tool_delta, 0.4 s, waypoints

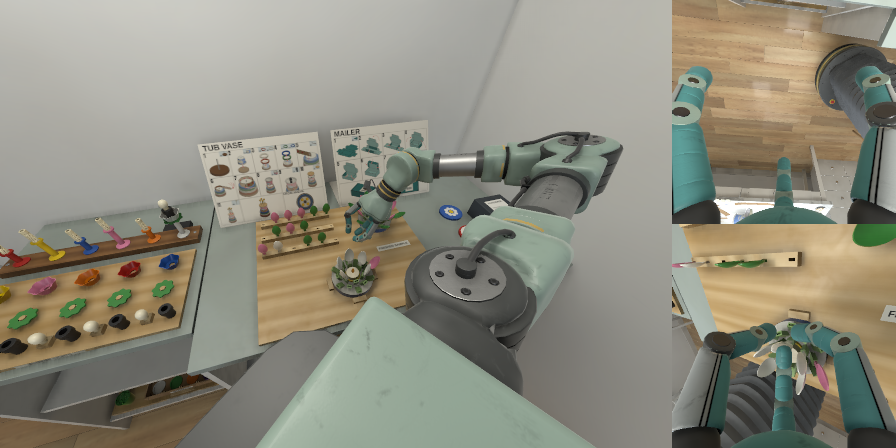R 57 486 455, -47 88 -8, 85 43 -31, 18, tips 0 -18 147, 15 8 146, -15 9 146. L -622 272 -6, 0 100 0, 63 0 78, 142, tips 0 82 147, 71 -41 147, -71 -41 147. Base. Head -51 45. Camera 612, 0 70 71, 100 0 0

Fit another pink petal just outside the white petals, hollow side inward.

R554358562492509564501t500500500i500500500m500500500 L500500500500500500500 B500500500
